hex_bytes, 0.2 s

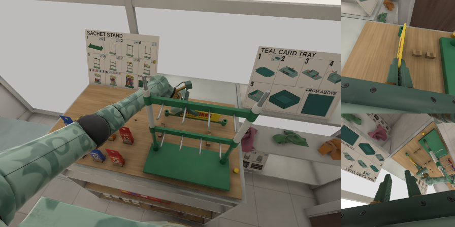R 481 100 238, -25 91 34, -70 7 -71, 30. L 112 522 445, 75 65 -7, -20 13 -97, 3. Base. Head 12 50. Camera 613, 0 77 64, 100 0 0

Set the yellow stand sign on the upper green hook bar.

800800800800800800BA996F86567E7F18067E3FFF800800800800800
